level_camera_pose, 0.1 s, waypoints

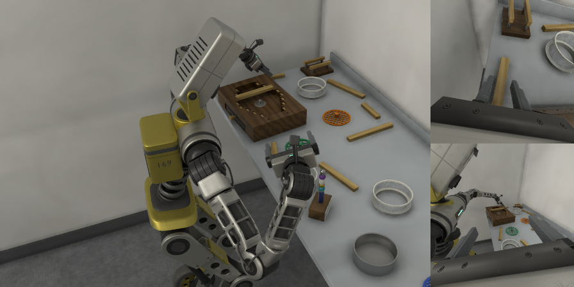R 137 831 1066, -1 12 99, 96 -26 4, 110. L 155 1133 2004, 66 74 16, 23 0 -97, 37. Base. Camera 1174, -5 61 79, 100 8 0
R534708516499512599596474504110 L539783751566574516523500403037 B500500500

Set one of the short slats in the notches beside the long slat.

L540786751566574516524500403037
